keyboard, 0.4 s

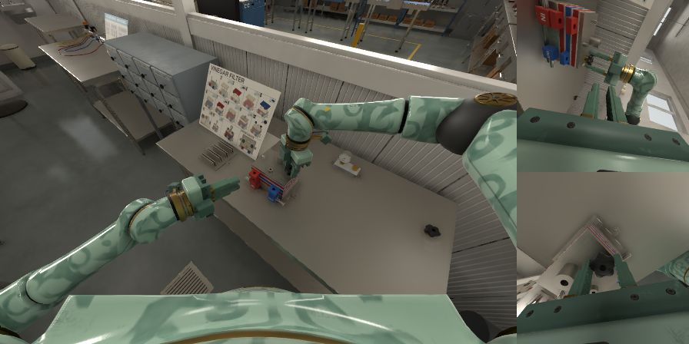R 111 464 371, 0 100 0, 36 0 -93, 36. L -64 380 257, 81 18 56, 9 -98 18, 13. Base. Head 0 52. Camera 593, 0 79 61, 100 0 0

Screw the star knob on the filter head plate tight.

R> e4 x9
